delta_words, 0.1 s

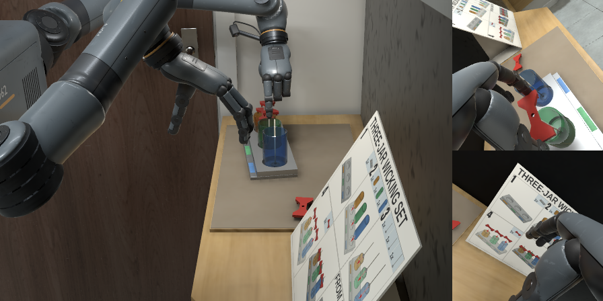R -47 469 1044, 0 100 0, 99 0 -13, 96, tips 17 -13 122, 29 106 123, 6 107 125, -18 107 121. L 78 623 1504, 0 100 0, -9 0 100, 45, tips 17 -5 124, 27 -89 125, 6 -45 65, -13 -42 58. Base. Camera 753, -2 44 90, 100 4 0

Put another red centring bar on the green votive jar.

R right 0 L down 10 tipaway 0 close 15t501493500i500507500m500500500r500500500 B500500500
